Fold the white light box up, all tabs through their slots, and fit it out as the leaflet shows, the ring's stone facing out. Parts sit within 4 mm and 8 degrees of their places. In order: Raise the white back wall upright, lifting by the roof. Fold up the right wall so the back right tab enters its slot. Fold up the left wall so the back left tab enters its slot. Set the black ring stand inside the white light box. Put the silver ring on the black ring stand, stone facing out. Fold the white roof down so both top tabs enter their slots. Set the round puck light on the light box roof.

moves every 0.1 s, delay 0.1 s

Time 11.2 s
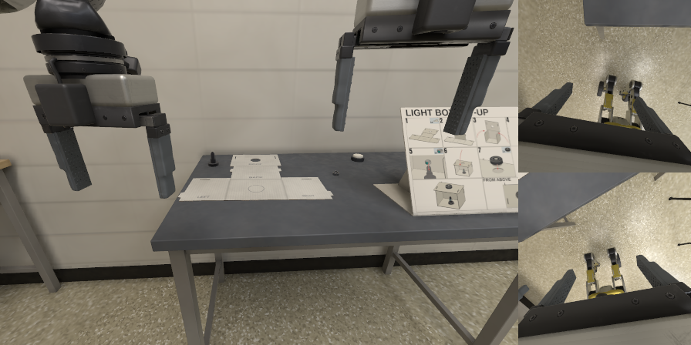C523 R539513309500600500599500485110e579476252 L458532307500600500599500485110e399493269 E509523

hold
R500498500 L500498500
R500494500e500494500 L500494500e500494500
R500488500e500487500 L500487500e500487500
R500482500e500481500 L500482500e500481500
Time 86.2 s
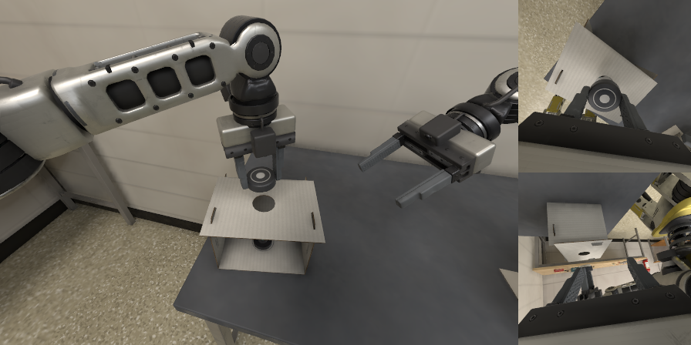C540 R551560313422557476530501405078e626538262 L502568323502600501595498530053e440525287 E483540

hold
R500500500499500500500
R500500500
hold
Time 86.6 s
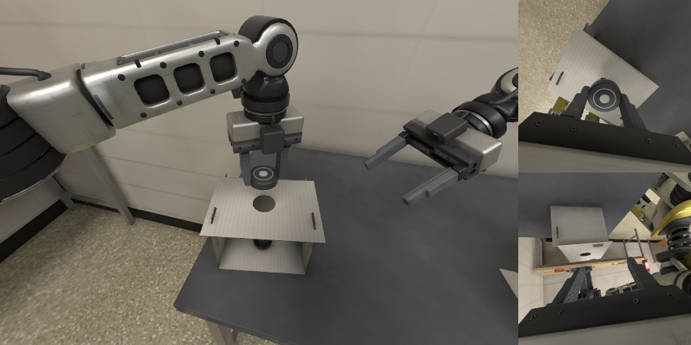C540 R552560314422557476530500405078e626538263 L503568324500600500595500530053e442525287 E483540

hold
L501507497
L501516494
L501523493
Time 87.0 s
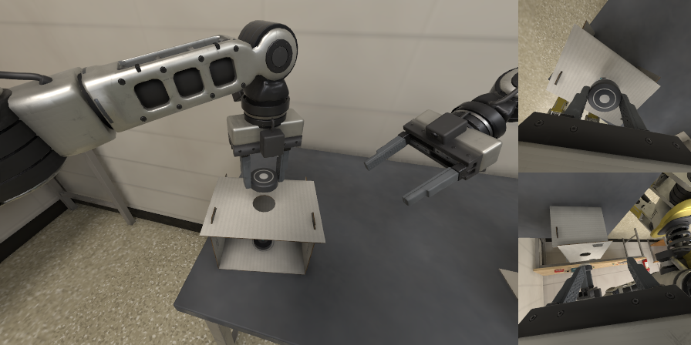C540 R552560314422557475530500405078e626538263 L503571322500600500595500530053e441527287 E483540

L501524494e495509500
L501519497
R500500500 L500512499
L500508500
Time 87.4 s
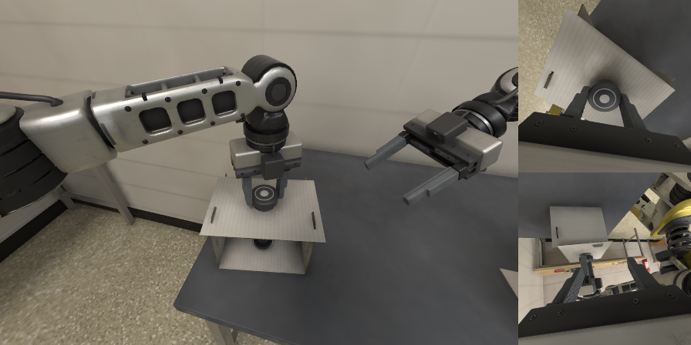C540 R552560314422557475530500405078e626538263 L503579321500600500595500530053e440530287 E483540

L500505500501500500500
hold
hold
hold
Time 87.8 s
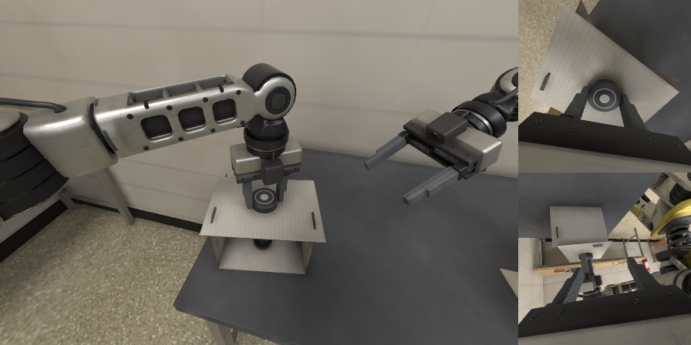C540 R552560314422557475530500405078e626538263 L503580321500600501595500530053e439531287 E483540

L500500500500500499521
hold
hold
hold
L500496500
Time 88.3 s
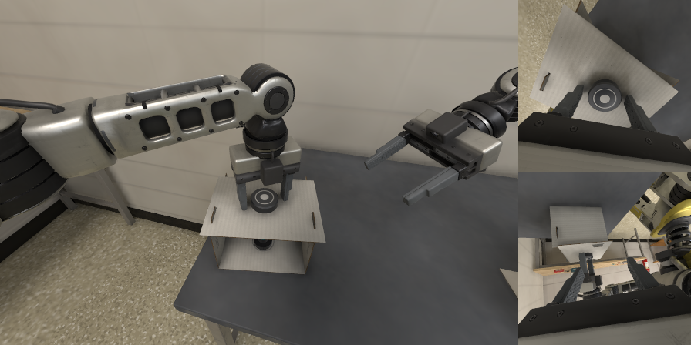C540 R552560314422557475530500405078e626538263 L503580321501600501595499530074e439531287 E483540

L500490500
L498481499
L493471497
L483469492
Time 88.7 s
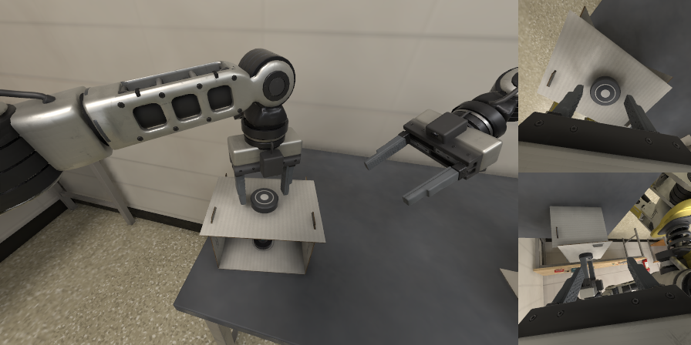C540 R552560314422557475530500405078e626538263 L502573320501600501596499530074e438527287 E483540

L470474486
L457481481
L448488476e446491482
L444493474499500501500e445486476
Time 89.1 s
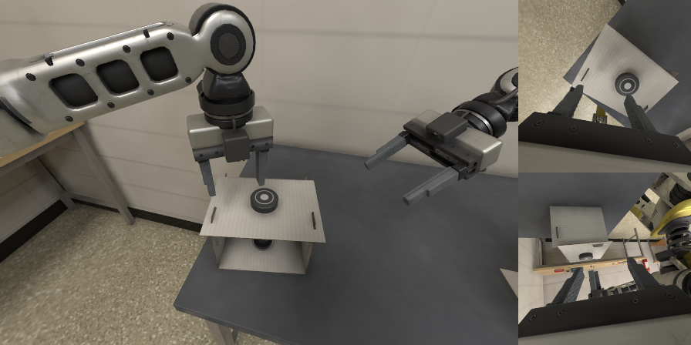C540 R552560314422557475530500405078e626538263 L485564312501600501596499530074e420523282 E483540

L446495474e449491473
L456497478e459498475
L470498486
L483499492
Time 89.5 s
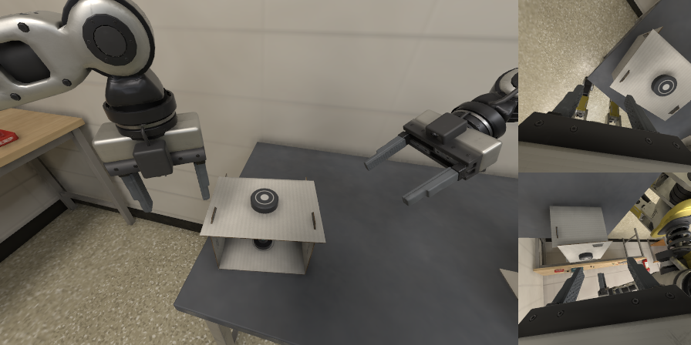C540 R552560314422557476530500405078e627538263 L467562303501600501595499530074e403521271 E483540

L493499497
L498500499
hold
hold
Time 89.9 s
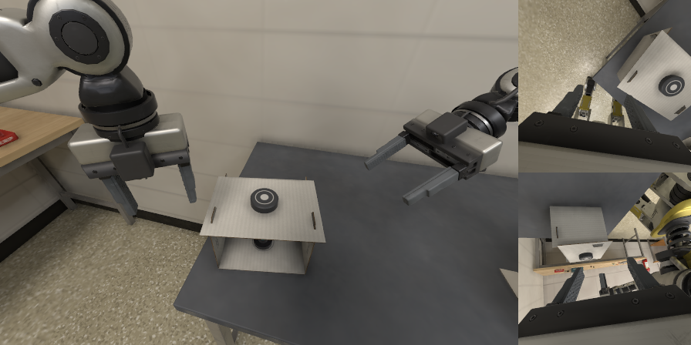C540 R552560314422557476530500405078e626538263 L465562302500600500596500530074e401521270 E483540

hold
hold
hold
hold
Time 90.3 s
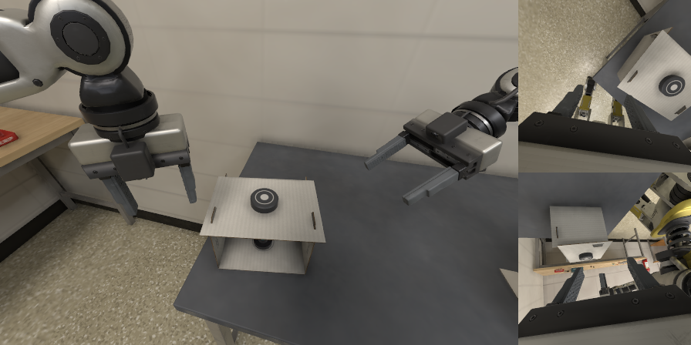C540 R552560314422557475530500405078e626538263 L465562302500600500596500530074e401521270 E483540

hold
hold
hold
hold
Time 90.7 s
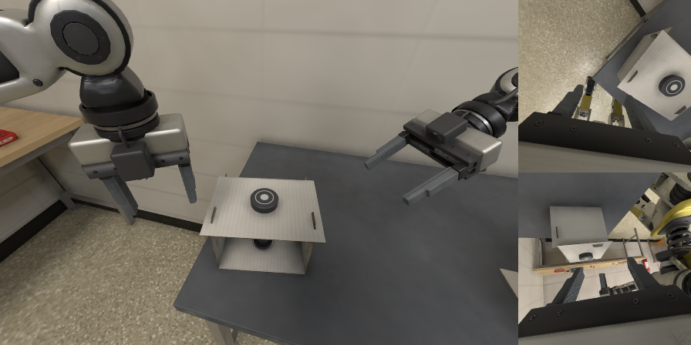C540 R552560314422557475530500405078e626538263 L465562302500600500596500530074e401521270 E483540

done
